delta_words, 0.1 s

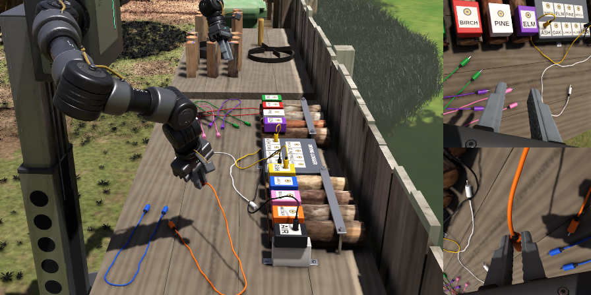R -59 701 1309, 18 90 39, -61 42 -67, 12. L 24 555 2040, 31 85 -43, -38 -31 -87, 27. Base. Camera 1701, 0 42 91, 100 0 0

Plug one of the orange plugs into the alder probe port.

R right 12 up 19 near 9 tipnear 6 ccw 5 tipright 13 close 12 L right 0 B500500500
